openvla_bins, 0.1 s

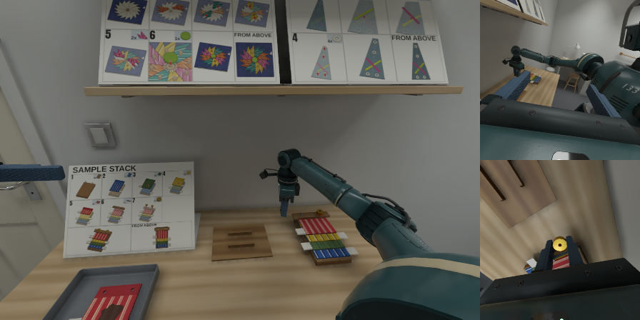R 163 189 698, 0 93 37, 17 -37 91, 25. L -256 40 211, 98 -1 20, 19 36 -91, 110. Base. Camera 534, 0 -92 -39

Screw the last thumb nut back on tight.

136 127 129 128 101 117 44 128 128 128 128 128 128 255 128 128 128
